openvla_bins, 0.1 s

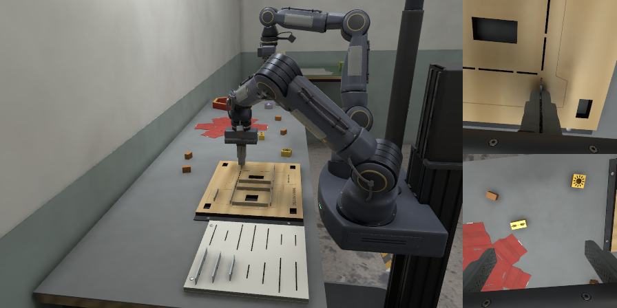R 152 -313 1407, 3 93 37, -17 37 -91, 110. L 37 26 1246, 3 93 37, -99 -3 15, 1. Base. Camera 512, -3 -93 -37

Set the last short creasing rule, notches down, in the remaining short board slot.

128 128 128 128 128 128 255 128 130 129 128 128 128 0 128 128 128
